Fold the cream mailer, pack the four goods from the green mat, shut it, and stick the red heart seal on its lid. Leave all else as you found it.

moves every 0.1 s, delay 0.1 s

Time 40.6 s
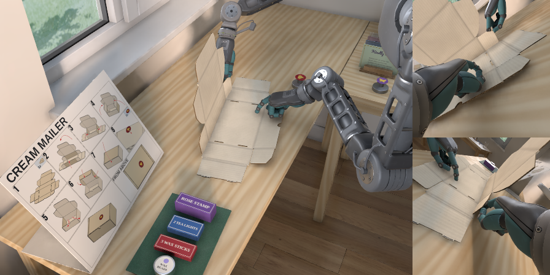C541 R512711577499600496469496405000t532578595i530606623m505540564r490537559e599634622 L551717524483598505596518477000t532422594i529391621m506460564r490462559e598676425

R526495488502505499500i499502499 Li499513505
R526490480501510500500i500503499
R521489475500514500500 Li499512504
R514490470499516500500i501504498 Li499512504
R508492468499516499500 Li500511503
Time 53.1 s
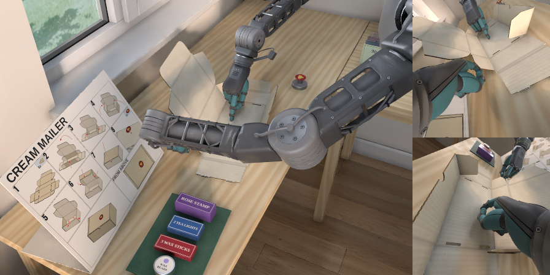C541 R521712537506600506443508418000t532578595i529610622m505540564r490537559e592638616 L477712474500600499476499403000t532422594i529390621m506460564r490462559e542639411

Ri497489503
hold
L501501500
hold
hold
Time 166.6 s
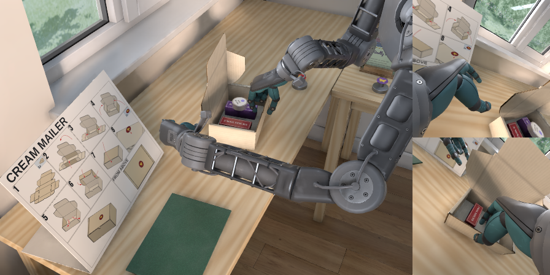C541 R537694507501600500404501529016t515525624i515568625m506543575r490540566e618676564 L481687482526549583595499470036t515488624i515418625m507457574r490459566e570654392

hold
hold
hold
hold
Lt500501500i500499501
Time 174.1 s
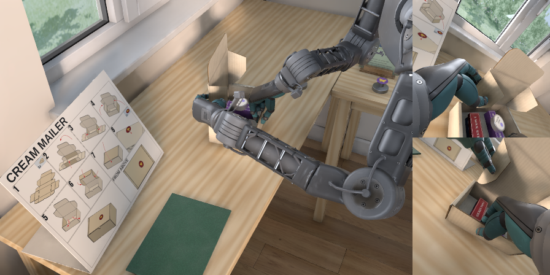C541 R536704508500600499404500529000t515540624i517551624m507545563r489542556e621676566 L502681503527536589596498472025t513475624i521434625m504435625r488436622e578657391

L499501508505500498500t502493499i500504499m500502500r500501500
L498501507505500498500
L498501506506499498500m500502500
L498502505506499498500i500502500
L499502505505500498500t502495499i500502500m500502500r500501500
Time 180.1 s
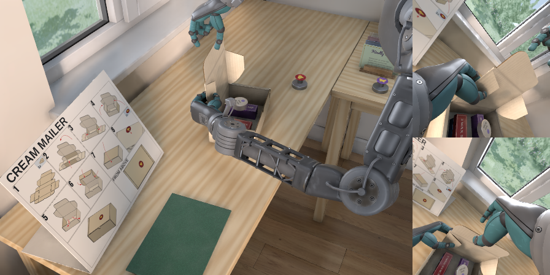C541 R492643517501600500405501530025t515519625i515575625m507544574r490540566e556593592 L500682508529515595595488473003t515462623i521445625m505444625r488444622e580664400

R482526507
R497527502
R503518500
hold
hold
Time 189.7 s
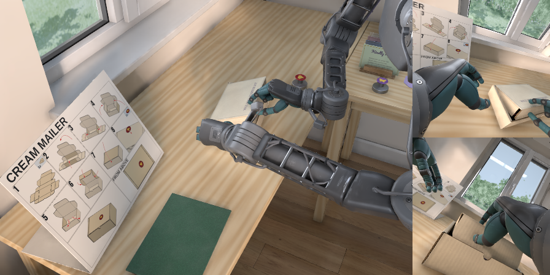C541 R531688505429568521436426521016t516523624i516564625m507544567r490542560e606671578 L506680468522565573596500471044t515482625i521424625m504424626r488424622e588638369

R498505504491499470500t500495500i500505500e502501500
R499505502491499469500t500494500i500511500m500500502r500499502e498500496
R500504501490500467500t500497500i500511499m500499505r500499504e496501491
R501504499490500469500i500509499m499500505r500499505e496502488
R501505499491499474500m499500504e495502488 L500500500
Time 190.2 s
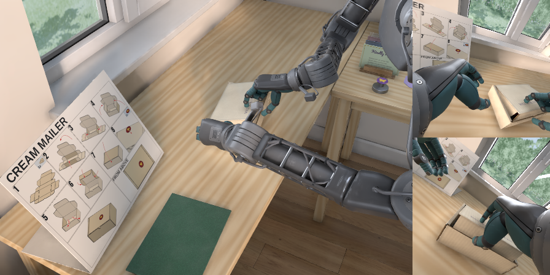C541 R532691506471595508409470529027t515517624i516576625m507544569r490541562e606671577 L506680468522565573596500471044t515482625i521424625m504424626r488424622e588638369

R500506500493499479500i499502500m500500503e495501490
R499506500495500484500m500500502r500500501
R499506500497500490500i499498501
R500506500498500494500i500497501
R500505500i500496501
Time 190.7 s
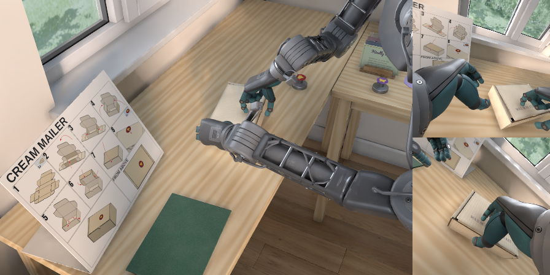C541 R533693505505600497405505530030t515517624i514581625m506544574r490541566e604672572 L506680468522565573596500471044t515482625i521424625m504424626r488424622e588638369

Ri501495500
R501501500
Ri501496500
hold
Lt500502500i500497501m500502499
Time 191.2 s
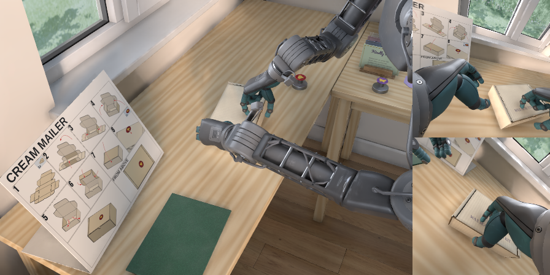C541 R533695505507600496405508529028t515517624i515576626m506544574r490541566e604672571 L506680468522565573596500471044t515482625i521424625m504424626r488424622e588638369

Lt499510501i498488502m501516490r500508498
Lt500521501i496478501m501526474r501527482
Lt500524499i495477498m502528459r502534462
Lt500520497i496484496m503516462r501525451
Lt500511497r501510464
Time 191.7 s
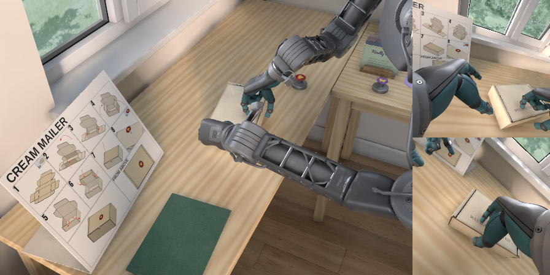C541 R533695505507600496405508529027t515517624i515575626m506544574r490541566e604672571 L506680468522565573596500471063t515505625i516400626m506454591r489456594e588638369

Ri499500499 Lm500501491
Lm500500496r501500494
Ri499501500
hold
Ri500501500
Lt500498501i499500500
R500493503500499500500 Lt500483501i500511500
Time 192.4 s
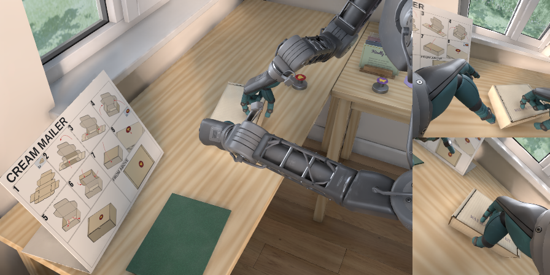C541 R533695505507600496405508529028t515517624i515576625m506544574r490541566e604672571 L506680468522565573596500471070t515512623i515399625m506456574r490460566e588638369

R500483507500498501500
R501477523500492503500 L509502513497502502500t500487500i500510499
R504479545500485505500 L523507533493505504500t500488500i500510500
R507483562500480507500e528480575 L534510549491506506500t500497500i500507500
R508486568499478508500e536468583 L537511554490506507500t500492500m500500499
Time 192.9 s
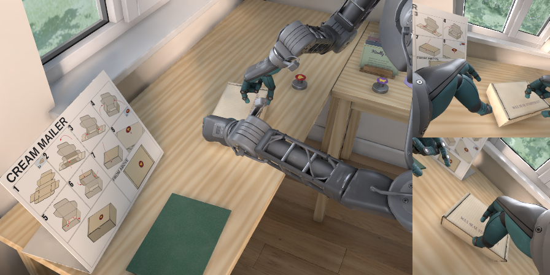C541 R533687514504600496402504518028t515517624i515576625m506544574r490541566e606670582 L510682473523569569595501468045t515494624i515413625m506456574r490460566e587640370

R507489566498476507500 L537509551489507507500i500504500m499500500
R506492565497475504500 L535507550489507507500i500505500
R506493566498477505500 L535504550489507507500t500497500
R506493566499479509500e552432551 L535503550489507507500
R506495561500481511500e549437535 L533502546490506506500t500498500m501500500
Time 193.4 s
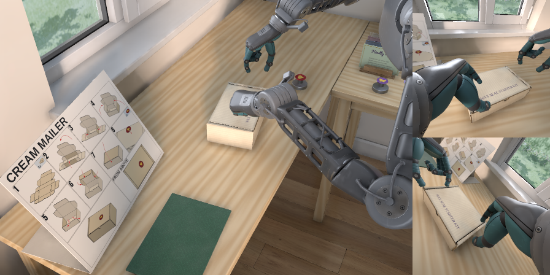C541 R536681552493599493404491473028t515517624i515576625m506544574r490541566e632638627 L531687503521584550589505454032t515486624i515422625m506456574r490460566e587660391

R506496553499483509500e535437526 L530502540491505506500t500497500i500505500
R504496548499484507500e517432522 L526501537492505505500t500501500i500501500
R501495534499489505500e506446515 L528501541491506505500t501500500i500499500
R499497516500495503500 L533502547490507506500
L537503550489507507500t500499500i500499500
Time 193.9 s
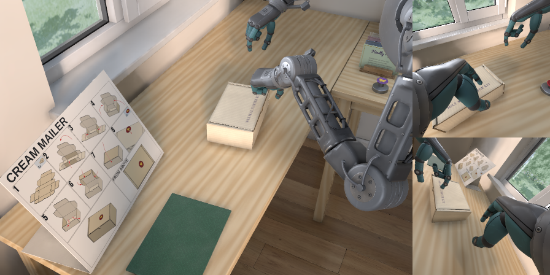C541 R538678575482598489416479449028t515517624i515576625m506544574r490541566e641612637 L545688522517592535584505446030t515485624i515423625m507456574r490460566e585669408

L537503550489507507500
L537502551489507507500
L537502552490507506500e498500560
L538502552490507506500e497495561
L537502551490507507500e484486560
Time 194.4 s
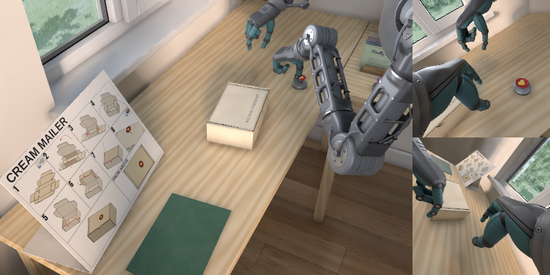C541 R538678576482598489417479448028t515517624i515576625m506544574r490541566e641611637 L563689549508599514576503435030t515484624i515422625m507456574r490460566e584674439

L532509544491506506500e475480551
L524519534493505504500e476479539
L514519519496503502500e486486522
L506510507
hold
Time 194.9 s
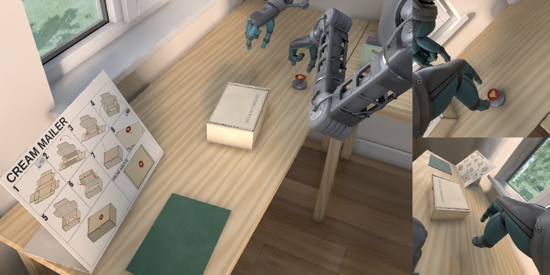C541 R538678576482598489417479448028t515517624i515576625m506544574r490541566e641611637 L577695568499600499569500427030t515484624i515422625m507456574r490460566e574665463

hold
hold
hold
hold
R499499500
R498499500
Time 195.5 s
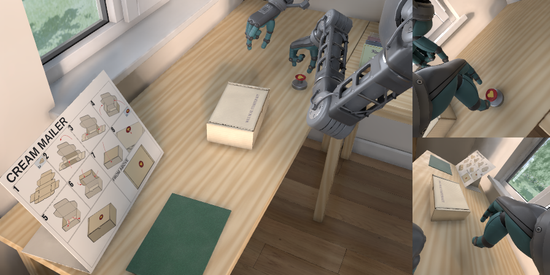C541 R538678576482598489417478448028t515517624i515576625m506544574r490541566e641611637 L578696568500600500569500427030t515484624i515422625m507456574r490460566e574665463

hold
hold
hold
Lt500492500i500508500
L500503500t500488500i500512500
L501505501t500489500i500512500e496498501
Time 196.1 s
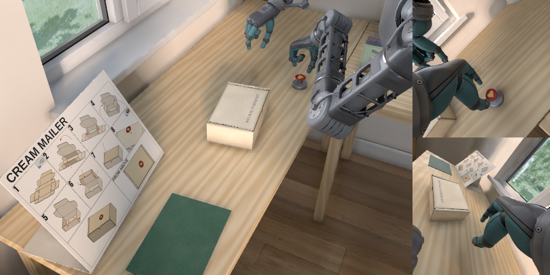C541 R537678576482598489417478448028t515517624i515576625m506544574r490541566e641612637 L577696568500600500569500427024t515480624i515426626m507456574r490460566e574665463

L501506501t500498500i500503500e494497501
L500505501t500501500i500502500e495498501
L500506501t501500500i500503500e496498500
L500506501t501494499i501508498m500500499r500500499e496498501
L500506501t500498500i500501500m499500500r500500501e497498500
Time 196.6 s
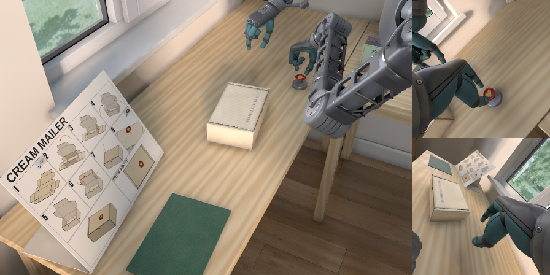C541 R537678576482598489417478448028t515517624i515576625m506544574r490541566e641612637 L578699569500600500569500427012t515473624i515437625m507456574r490460566e572664463

L500506500t500496499i500504499r499500500e498499500
L500506500t499502501i499498501m500500501r500500501
L500506501t500497499i500503499m500500499r500500499
L500506501t500500501i500497501m500500501r501500500
L501505501
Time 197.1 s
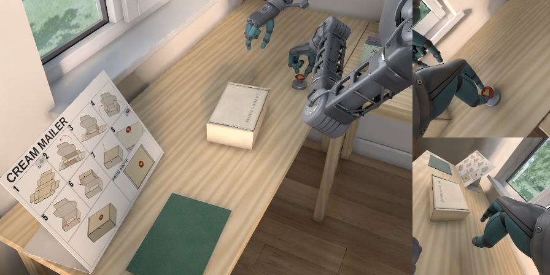C541 R537678576482598489417478448028t515517624i515576625m506544574r490541566e641612637 L578702569500600500569500427008t515471624i516439625m506456574r490460566e572664463

L500505500m500500501r500500501
L500504500
L500504500
L500504500
L500500500
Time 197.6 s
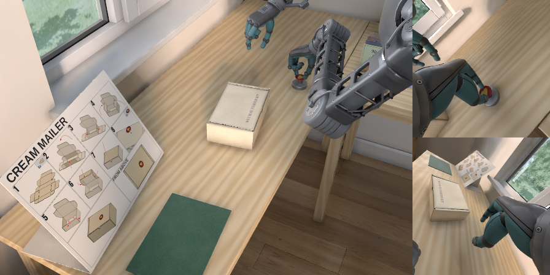C541 R537678576482598489417478448028t515517624i515576625m506544574r490541566e641612637 L578704569500600500569500427010t515471625i516436626m506456575r490460566e572664463

Li499499499
Lt500499499
hold
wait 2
Li500500501
L500501499t500501501
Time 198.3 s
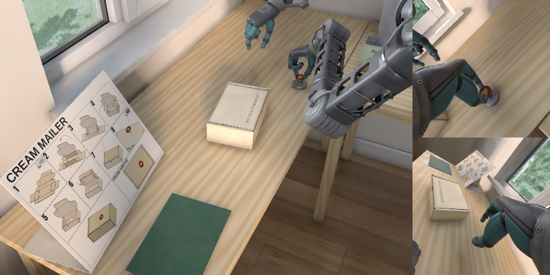C541 R537678576482598489417478448028t515517624i515576625m506544574r490541566e641612637 L578704569500600500569500427009t515470624i515436625m506456575r490460566e572664463

L500502499500500499500
L500503499
L500500500500500500500
hold
hold
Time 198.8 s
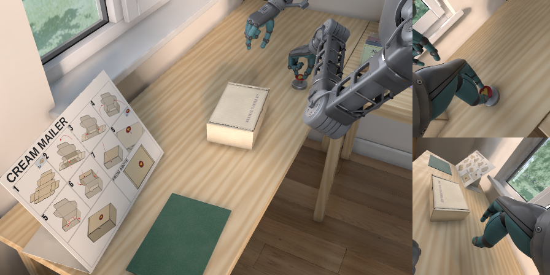C541 R537678576482598489417478448028t515517624i515576625m506544574r490541566e641612637 L578704569500600500569500427010t515471625i515436626m506456575r490460566e572665462

hold
Li500500499
hold
L500500499t500507499i500493499
L501499499t500515499i500486500
L501498499499499499500i500488500
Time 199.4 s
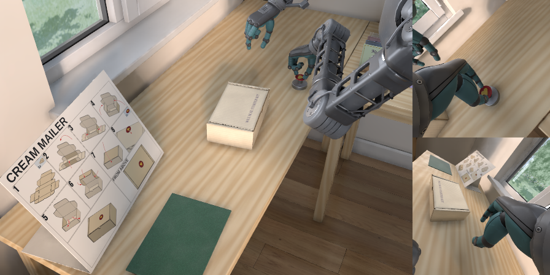C541 R537678576482598489417478448028t515517624i515576625m506544574r490541566e641612637 L578704569500600500569500427019t515477624i515430625m506456575r490460566e572665462

Lt500507500
L500500500500500500500i500499500
hold
L500502500t500499500
L500503500
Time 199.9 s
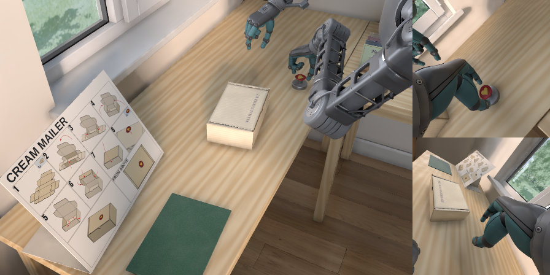C541 R537678576482598489417478448028t515517624i515576625m506544574r490541566e641612637 L578704569501600499569499428029t515484624i515423625m506456575r490460566e572665462

L500505500
L500505500
L500504500
L500502500
hold
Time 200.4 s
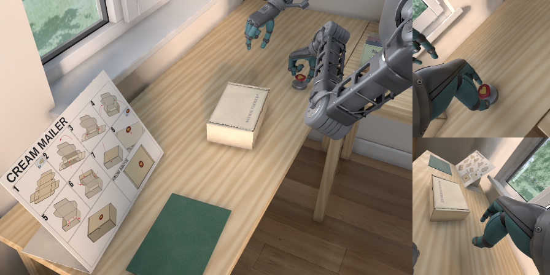C541 R537678576482598489417478448028t515517624i515576625m506544574r490541566e641612637 L578706569501600499569499428029t515483624i515423625m506456575r490460566e573665462

hold
Lt500498500i500501500
Lt500495500i500504500
hold
Lt500496500i500504500
Lt500497500i500504500
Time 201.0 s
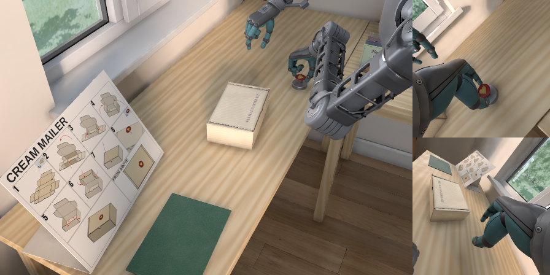C541 R537678576482598489417478448028t515517624i515576625m506544574r490541566e641612637 L578706569501600499569499428022t515479624i515426625m506456575r490460566e573665462

Lt500497500i500499500
Lt500497500
Lt500500501
Lt500498500i500504500m500500499r500500499
Lt500495499i500508499m500500497r500500497
hold
Lt500496499i500505499m500500497r500500497
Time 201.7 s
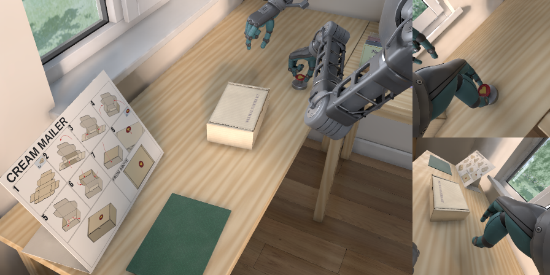C541 R537678576482598489417478448028t515517624i515576625m506544574r490541566e641612637 L578706569501600499569499428019t515476624i515428625m506456573r490460565e573665462

Lm500500497r500500497
Lm500500497
Lm500500497r500499498
Lt501495499r500499498
Lm500500498
Lt500495499i501506499
L500497500r500499499
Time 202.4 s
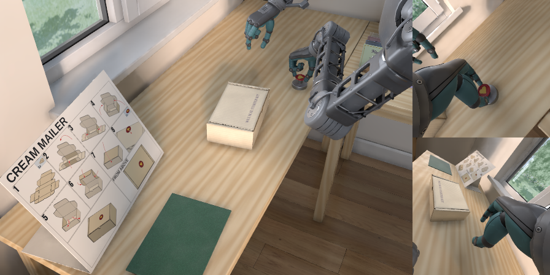C541 R537678576482598489417478448028t515517624i515576625m506544574r490541566e641612637 L578706569501600499569499428019t515476624i515428625m506456567r490459560e573665462

L500493500t500495499
L496483497m500499499
L490473492500499500500r500500499
L482467486t501494499i501506499e475489492
L475467480500499500500i501507499m500500499e462482488
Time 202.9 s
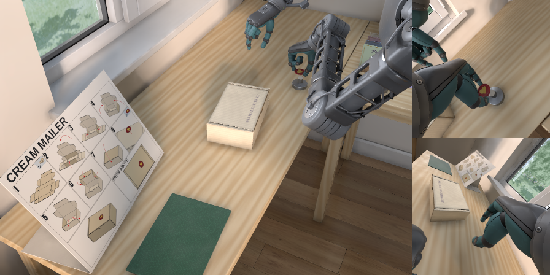C541 R537678576482598489417478448028t515517624i515576625m506544574r490541566e641612637 L576697567501600500570499428019t515476624i515428625m506455566r490458559e571664461

L465475473500499500500t501493499e457479478
L457487466499498500500t500492499i500508499m500500498r500499499e466485466
L453496461499498500500i501508499r499499498e475490458
L452500460500498500500t500491498e482493455
L451500461500498500500t500490498i501510498m500500499e490496455
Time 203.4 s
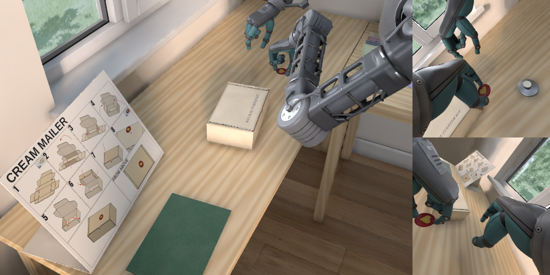C541 R537678576482598489417478448028t515517624i515576625m506544574r490541566e641611637 L555689550501600499571499430019t515476624i515429625m506455564r490457557e554657447

L451500461500497500500t501490498e495496456
L452500461
L452501461499498500500
L458505467499498500500
L469513475500498500500
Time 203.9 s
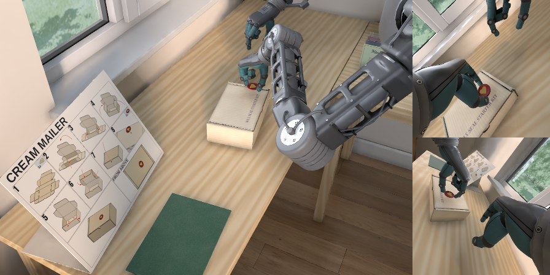C541 R537678576482598488417478448028t515517624i515576625m506544574r490541566e641611637 L530689530501600499574499433019t515476624i515429625m506455563r489457556e550653424

L483513486
L494507494
hold
hold
L499504500
